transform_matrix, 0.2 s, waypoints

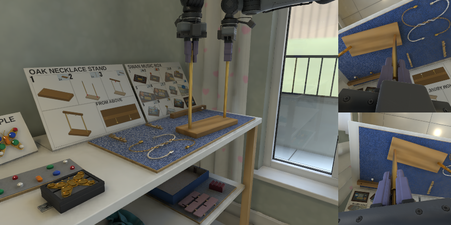R 171 -160 1093, 0 0 -100, -41 91 0, 12. L 181 71 1092, 0 0 -100, 46 89 0, 12. Base. Camera -369 732 1108, 69 -69 -24, -71 -71 0
right matrix: -0.911 -0.413 -0.001 0.171 -0.413 0.911 0.000 -0.160 0.000 0.001 -1.000 1.093; gripper: 0.012
left matrix: -0.887 0.462 0.000 0.181 0.462 0.887 0.000 0.071 0.000 0.000 -1.000 1.092; gripper: 0.012
base: 0.000 0.000 0.000

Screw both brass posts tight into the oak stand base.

right matrix: -0.999 0.037 0.000 0.171 0.037 0.999 0.001 -0.159 0.000 0.001 -1.000 1.093; gripper: 0.000
left matrix: -0.588 0.809 0.000 0.181 0.809 0.588 0.000 0.070 0.000 0.000 -1.000 1.092; gripper: 0.000
